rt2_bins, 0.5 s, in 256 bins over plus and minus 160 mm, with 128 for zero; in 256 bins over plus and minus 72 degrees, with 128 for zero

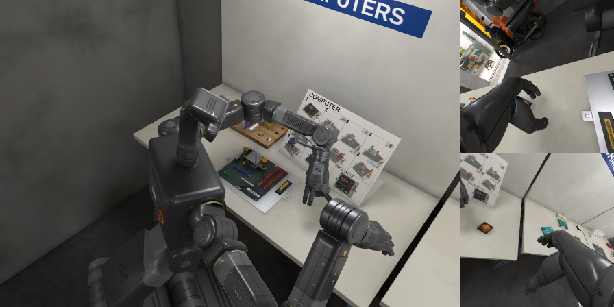R 341 -445 334, 0 0 -100, 100 0 0, 96, tips 15 -12 123, 21 106 124, 4 106 125, -13 107 122, -28 104 102. L 453 -89 100, -1 0 -100, 59 80 0, 52, tips 15 -14 125, 23 -81 126, 6 -81 125, -9 -40 66, -22 -39 60. Base. Camera -128 -767 1110, 27 67 -69, 93 -37 1

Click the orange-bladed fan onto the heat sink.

0 128 128 128 128 128 128 0 128 128 128 128 128 128 128 128 128 128 128 128 128 128 128 153 56 112 128 128 175 65 128 131 128 128 125 128 128 126 128 128 128 128 128 128 128 128 128 128
